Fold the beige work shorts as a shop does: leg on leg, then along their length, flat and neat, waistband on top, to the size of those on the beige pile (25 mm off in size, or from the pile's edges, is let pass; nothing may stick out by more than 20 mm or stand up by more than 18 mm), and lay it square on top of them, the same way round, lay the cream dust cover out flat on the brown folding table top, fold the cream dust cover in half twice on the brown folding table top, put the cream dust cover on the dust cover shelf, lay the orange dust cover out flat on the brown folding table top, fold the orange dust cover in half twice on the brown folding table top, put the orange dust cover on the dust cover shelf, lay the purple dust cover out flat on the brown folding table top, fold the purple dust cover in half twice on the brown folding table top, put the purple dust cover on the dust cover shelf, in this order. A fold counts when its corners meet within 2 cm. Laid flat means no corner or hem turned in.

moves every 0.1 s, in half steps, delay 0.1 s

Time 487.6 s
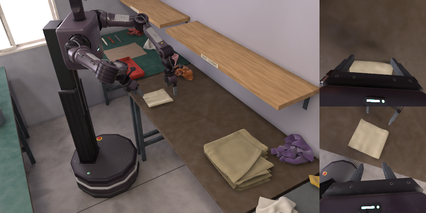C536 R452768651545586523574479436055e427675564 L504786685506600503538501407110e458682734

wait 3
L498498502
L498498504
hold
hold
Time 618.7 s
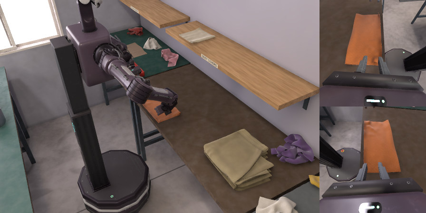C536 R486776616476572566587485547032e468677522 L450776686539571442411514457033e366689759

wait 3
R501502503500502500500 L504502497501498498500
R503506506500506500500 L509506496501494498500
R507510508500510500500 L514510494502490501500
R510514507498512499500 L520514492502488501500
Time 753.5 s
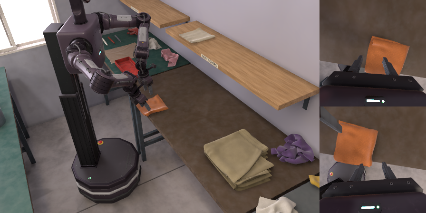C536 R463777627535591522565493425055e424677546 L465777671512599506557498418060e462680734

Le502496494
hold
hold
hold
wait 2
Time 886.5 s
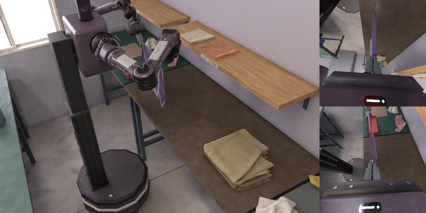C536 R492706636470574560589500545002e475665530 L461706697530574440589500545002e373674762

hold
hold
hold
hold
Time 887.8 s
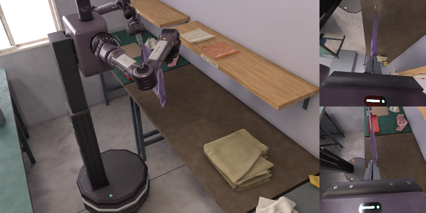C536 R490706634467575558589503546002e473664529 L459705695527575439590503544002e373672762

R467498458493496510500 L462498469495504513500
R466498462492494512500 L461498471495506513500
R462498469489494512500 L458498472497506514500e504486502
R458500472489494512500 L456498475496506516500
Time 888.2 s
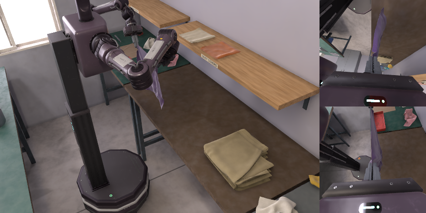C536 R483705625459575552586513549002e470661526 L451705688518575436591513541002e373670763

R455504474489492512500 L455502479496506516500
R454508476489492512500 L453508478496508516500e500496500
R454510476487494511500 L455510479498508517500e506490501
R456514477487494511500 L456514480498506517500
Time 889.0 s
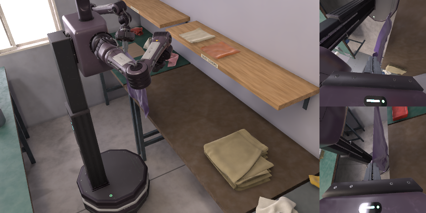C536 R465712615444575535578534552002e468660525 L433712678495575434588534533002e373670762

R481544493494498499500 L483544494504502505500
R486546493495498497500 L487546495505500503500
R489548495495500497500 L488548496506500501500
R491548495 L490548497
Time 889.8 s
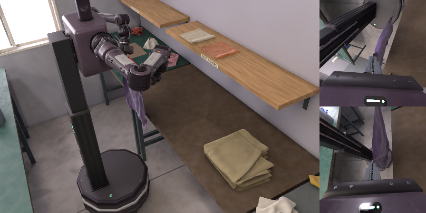C536 R461734614445578529578536551002e470665527 L429733677491578438587536533002e374678761

R496548498 L496548500
R496546498 L497546501503500499500
R498534499499500497500 L498534499
R498520499 L498520499e506502501
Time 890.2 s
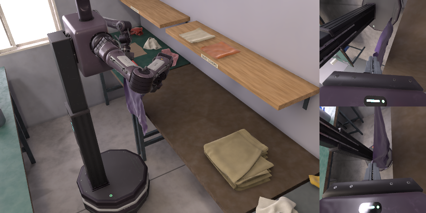C536 R461744613445578529578536551002e471669528 L429744676491579439587536533002e375681760

R498508499
hold
hold
hold
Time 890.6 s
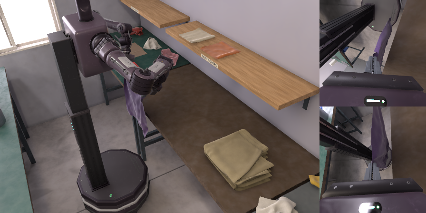C536 R461746613446579529579535551002e471669528 L429745676491579439587536533002e375681760

hold
R498506499e504508505 L498508499e503508499
R497520501e504522505 L498522499e503522499
R497536501e504536505 L497536501e503534499
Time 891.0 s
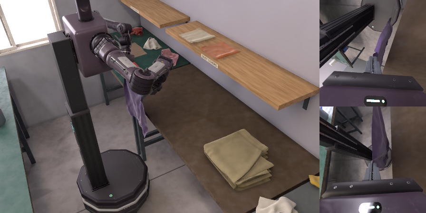C536 R461747613446579529579535551002e471671528 L429747676491579439587536533002e375683760

R498544499e504544505 L497544501e501540498
R498540499e503540504 L498540499e503538499
R496534500e504538502 L498534499e502536501
R497528501500500500500e502538501 L497528501e502536501
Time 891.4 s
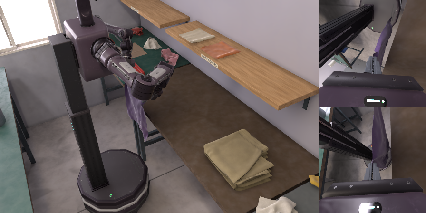C536 R461757613446579529578535551002e471679528 L429756676491579439587536533002e375691760

R498516499e502530501 L496516500e502526501
hold
hold
hold
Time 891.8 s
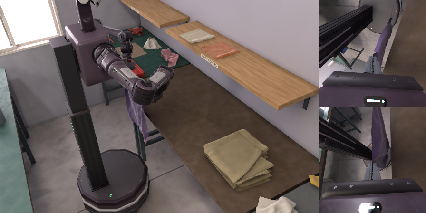C536 R461760613446579529578536551002e471683528 L429759676491579439587536533002e375695760

hold
hold
E500503
E500510
E500514
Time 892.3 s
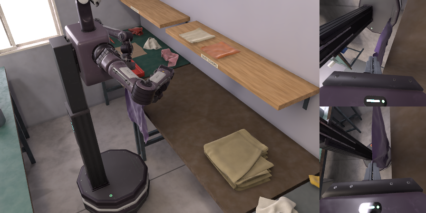C536 R461760613446579529578536551002e471683528 L429759676491579439587536533002e375695760

hold
hold
hold
hold
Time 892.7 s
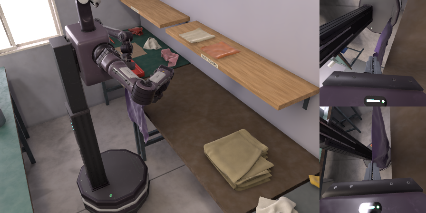C536 R461760613446579529578536551002e471683528 L429759676491579439587536533002e375695760

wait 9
R499508502501500498500 L502510501
R503520504500500496500 L505520503502500496500
R511532505501502494500 L510532507505498496500
R516538508502502492500 L515540510505498494500
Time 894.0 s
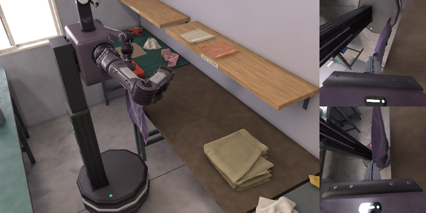C536 R462763614447580529579534551002e472685529 L430762677492580440588534534002e376696760

R520538510502502492500 L521540511505498494500
R525536513502504492500 L525536513506496492500
R528532515502504492500 L530532516506496492500
R532528516503504490500 L532528516505494494500
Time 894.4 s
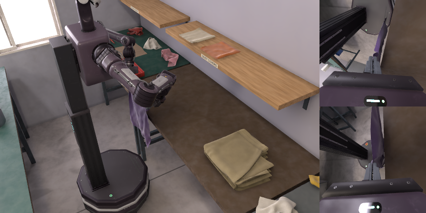C536 R467771616452582531582529550002e473688530 L435770679497582443589529536002e377698759

R536524518503506490500 L534522517505494494500
R537522519502508492500 L536520521505494494500
R537518519502506492500 L538518522504494493500
R538516522502506492500 L539516520504494493500
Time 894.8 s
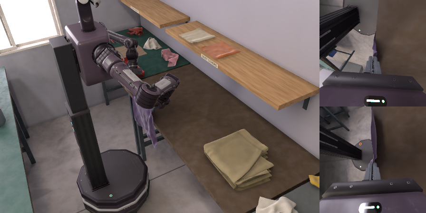C536 R476777621459584535586522546002e475693534 L444777684503584447588523542002e380701758

R540514523503506495500 L539514520504494493500
R541512521503506495500 L539512520503494495500
R541510521503504495500 L538510522502496496500
R539508520502504496500 L540510523500496496500
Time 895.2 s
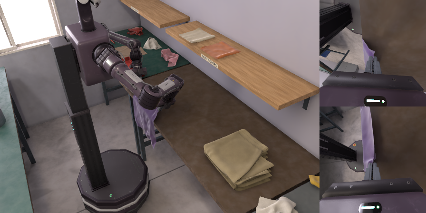C536 R485780625464585538588518543002e478697538 L453780688509585448587518545002e383703757

R538506522504504497500 L541508521501494494500
R541506521504504497500 L541506521
R541506521502506496500 L541506521502496496500
R541506521502506496500 L541508521500494496500
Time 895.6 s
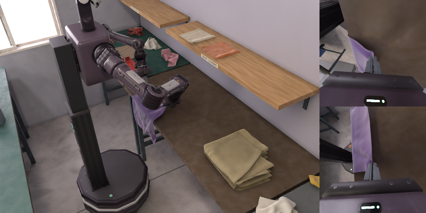C536 R494782630466585541590516541002e481700543 L463782693513585449586516548002e388704756

R543506522503504495500 L543506522500494496500e527498496
R541506521502504496500 L540506523502496496500
R541504521504504497500 L540504523502496496500
R541504521504504497500e518504530 L539506520500496496500
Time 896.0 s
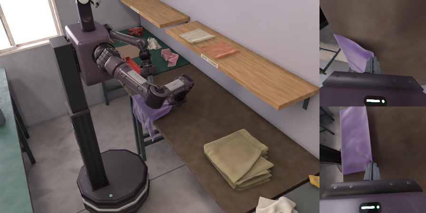C536 R503784634470585543591513538002e483702547 L471784698517585450585513551002e392704755

R541506521503506495500 L539506520501496494500
R541506521503506495500 L538506522503494495500
R539506520502504496500 L540504523502494496500
R539506520502504496500 L542504524500496496500
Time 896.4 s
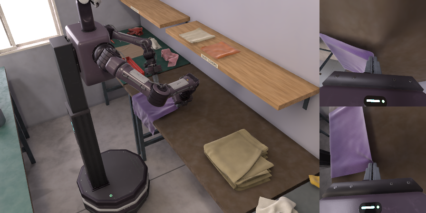C536 R514786640474585546593510535002e487704554 L481785703522585451583510554002e398705753

R540506523505506496500 L541506521501496494500
R540506523505506496500 L540506523503494495500
R541506521503504495500 L540506523503494495500
R539506520503504495500 L539504520501496494500
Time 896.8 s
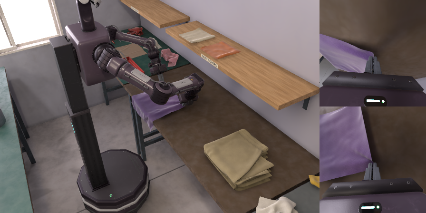C536 R523787645477584549594507532002e489705561 L491787708526584453582507557002e403705750

R528502515502504496500 L528502515500496496500
R518500509 L516502508
R507498504501502498500 L504500505
hold
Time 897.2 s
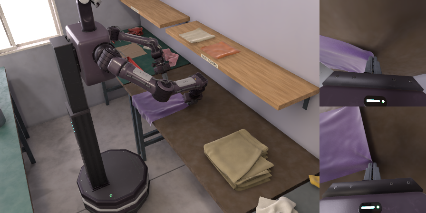C536 R529788648480584551595505531002e491706565 L497788711529584453581505559002e406706749

L498498499
L498498499
hold
hold
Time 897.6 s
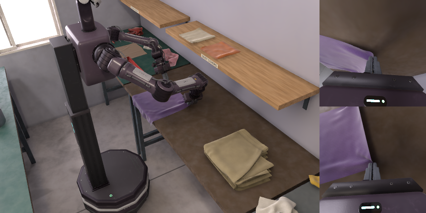C536 R529788648480584551595504530002e491706565 L497788711529584453581505559002e406706749

hold
hold
R502498501 L501500503
R507500504 L506502505501498498500
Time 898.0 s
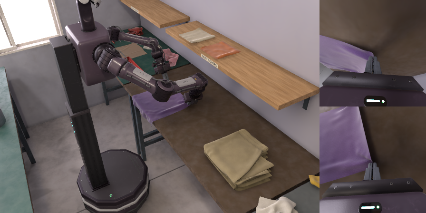C536 R529788648480584551595504530002e491706565 L497788711529584453581505559002e406706749

R514502507501502498500 L514504507
R518504509 L518504509501498498500
R518504509502504496500 L517502511502496496500
R518504509 L516502513
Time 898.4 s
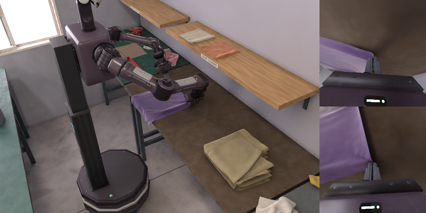C536 R532789649481584552596504529002e492706568 L500789713530584454580504560002e408706748

R519502507502504496500 L516504513502498496500
R520502510 L519504512502496496500
R518504509501502498500 L517504511
R518502509499502497500 L516502513501498498500
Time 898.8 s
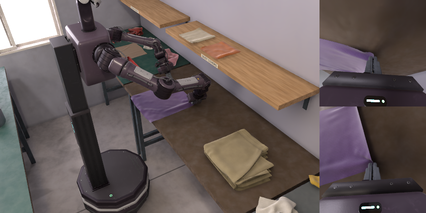C536 R538791652484583553596501527002e493706573 L505790715533583456579501562002e412706745

R512500506500504496500 L512502511501498498500
R507500504 L506500505501498498500
hold
L497498501
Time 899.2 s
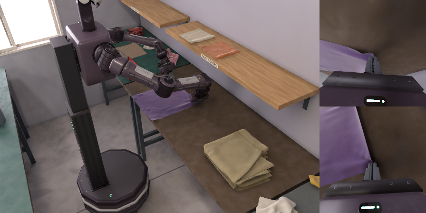C536 R541791653486583553597500525002e493706575 L508791717535583456578500563002e413706745

hold
hold
R501500498 L501500503
R504500500 L504500506501498498500
R508502502501502498500 L504500509501496498500
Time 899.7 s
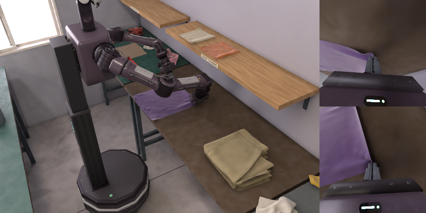C536 R541792654486583554597500525002e494706576 L509791718535583457578500563002e414706744

R511502501501504498500 L506502510501496498500
R512502502501504498500 L508504511501496498500
R514502503501504498500 L507504513
R512502499 L505502512500496500500
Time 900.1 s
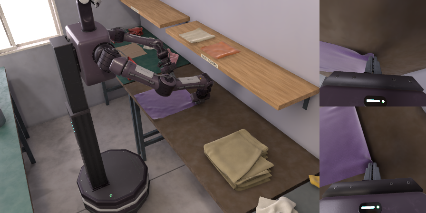C536 R544792655488583555597499524002e494706579 L511792719537583458576499565002e415706743

R506502496500504500500 L503500508
hold
hold
hold
